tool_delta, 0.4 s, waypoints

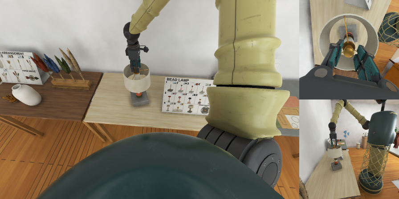R -91 547 646, 0 100 -1, -16 -1 -99, 40. Base. Head -30 55. Camera 917, 0 82 57, 100 0 0

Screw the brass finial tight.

R500499500500501405499 B500500500 E501500
